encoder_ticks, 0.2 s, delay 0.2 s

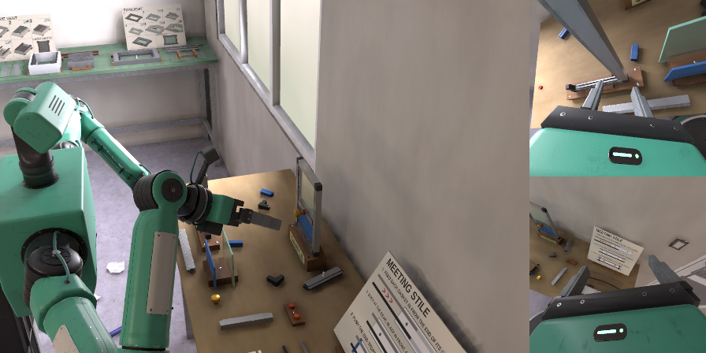R joints 75 73 -18 127 -95 94 11, 473 -367 635, 83 17 -54, 41 -84 36, 110. L joints 34 91 -75 134 8 -51 58, 436 441 140, 67 14 -73, -25 -89 -39, 52. Torso joints 776. Base. Camera 259 -1249 1253, 22 84 -50, 97 -26 -1
2900,2874,1849,3496,964,3119,2170,110,2435,3087,1194,3576,2139,1464,2706,52,776,0,0,2048

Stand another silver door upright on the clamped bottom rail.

2900,2874,1849,3496,964,3119,2170,110,2520,3002,1156,3559,2317,1288,2338,52,776,0,0,2048
